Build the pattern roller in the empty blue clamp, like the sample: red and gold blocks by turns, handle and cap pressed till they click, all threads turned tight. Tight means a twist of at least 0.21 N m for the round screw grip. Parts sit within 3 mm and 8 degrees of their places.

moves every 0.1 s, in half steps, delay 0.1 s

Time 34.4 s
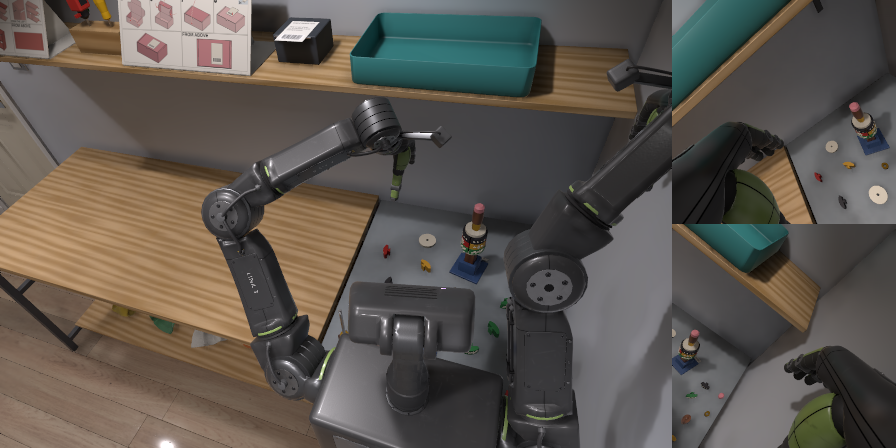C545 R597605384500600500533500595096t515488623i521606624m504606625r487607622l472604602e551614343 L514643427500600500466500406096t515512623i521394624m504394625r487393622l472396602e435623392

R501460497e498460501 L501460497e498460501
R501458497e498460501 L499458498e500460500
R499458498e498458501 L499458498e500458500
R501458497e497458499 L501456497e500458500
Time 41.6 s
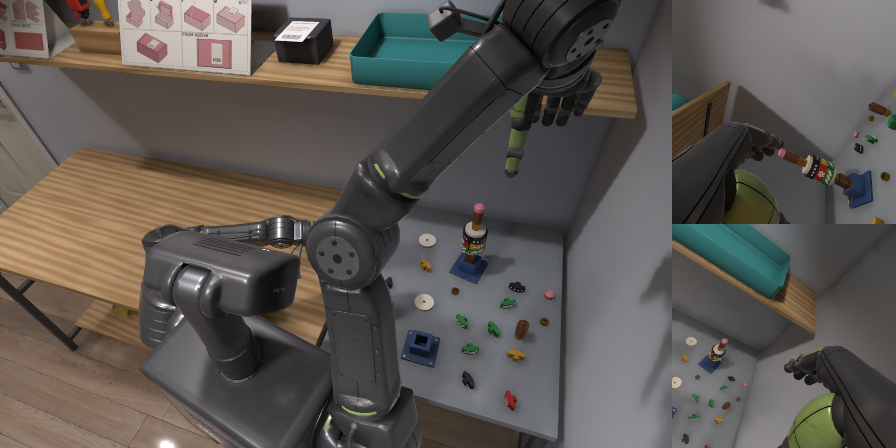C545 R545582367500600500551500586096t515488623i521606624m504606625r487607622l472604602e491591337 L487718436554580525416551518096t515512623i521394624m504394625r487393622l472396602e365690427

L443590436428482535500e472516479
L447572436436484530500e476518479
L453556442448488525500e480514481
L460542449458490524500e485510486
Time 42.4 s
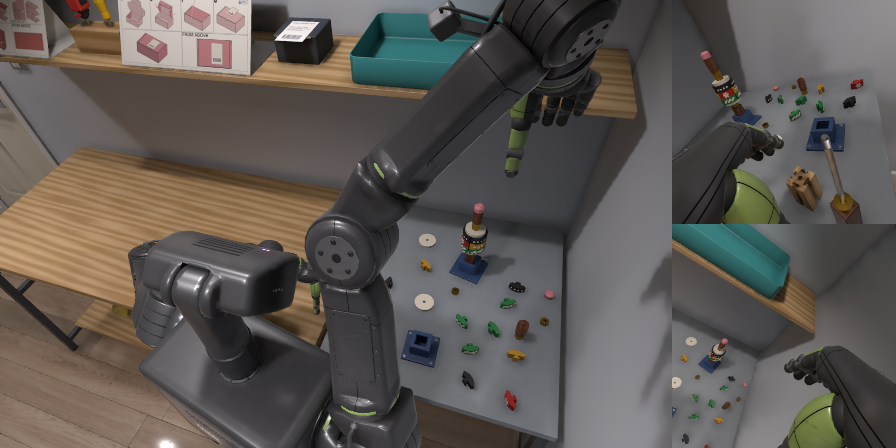C545 R545582367500600500551500586096t515488623i521606624m504606625r487607622l472604602e490591337 L469740413525592471404518477096t515512623i521394624m504394625r487393622l472396602e358694421

hold
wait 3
L501496497
L501494495
hold
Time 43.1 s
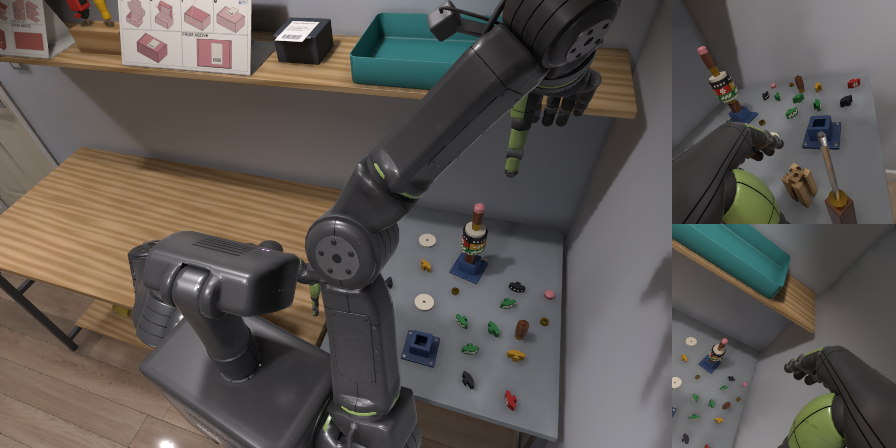C545 R545582367500600500551500586096t515488623i521606624m504606625r487607622l472604602e491591337 L468740413524592470404518477096t515512623i521394624m504394625r487393622l472396602e358694421

hold
hold
R520514495490512499500e505502504
R538530494478524499500e510504510
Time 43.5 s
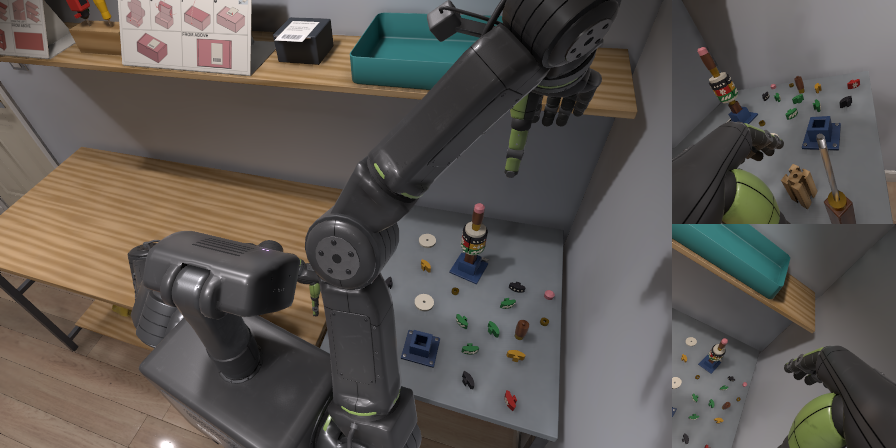C545 R547583367500600497554502584096t515488623i521606624m504606625r487607622l472604602e491591337 L469740413524592470404518477096t515512623i521394624m504394625r487393622l472396602e358694421

R544534496474528499500e514506513
R542532492473528497500e514506513
R540530489472528495500e512506514
R535528489474528494500e513508515
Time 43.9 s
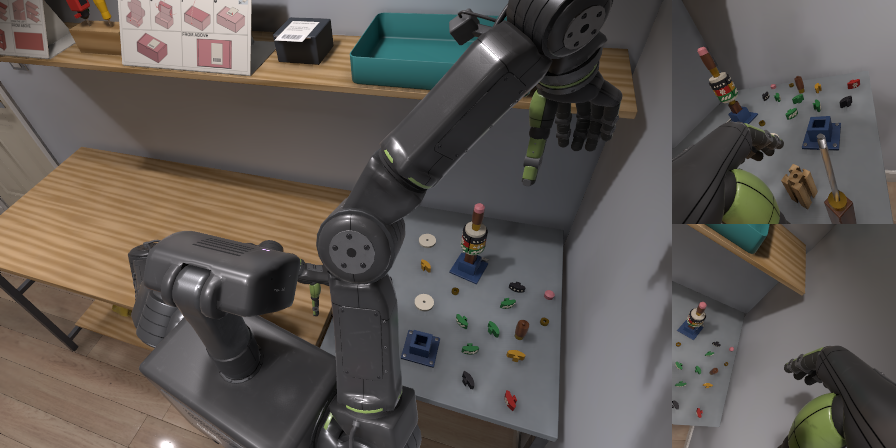C545 R556591366499597477571517569096t515488623i521606624m504606625r487607622l472604602e494592340 L469740413524592470404518477096t515512623i521394624m504394625r487393622l472396602e358694421

R532524488474528494500e513508515
R531524489473528493500e516510516
R529522490473526493500e514510517
R525522491473526493500e515512519
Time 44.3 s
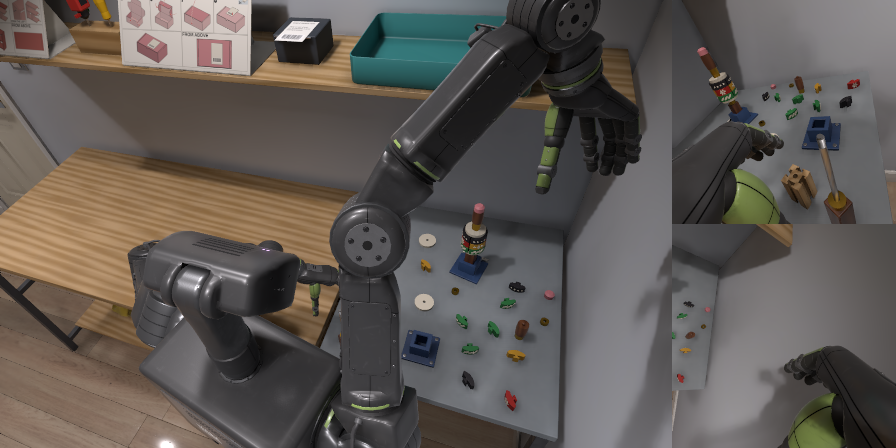C545 R563596363497591458584525548096t515488623i521606624m504606625r487607622l472604602e497594343 L469740413524592470404518477096t515512623i521394624m504394625r487393622l472396602e358694421

R522518490472526491500e515512519
R520516491472524491500e516514521
R518514492471524489500e516514521
R517514493471524489500e516516521
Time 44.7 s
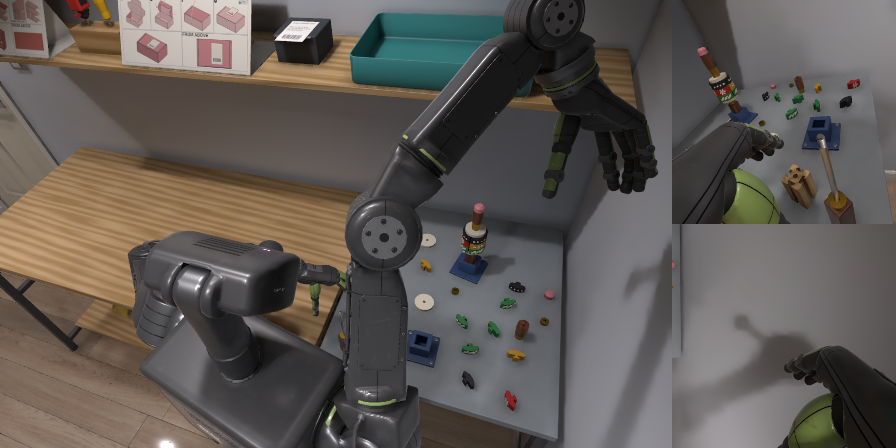C545 R567599362494580441593526525096t515488623i521606624m504606625r487607622l472604602e500597347 L469740413524592470404518477096t515512623i521394624m504394625r487393622l472396602e358694421

R515512494472522488500e517518522
R514510497471522486500e517520522
R511508499470520487500
R507506500470520487500
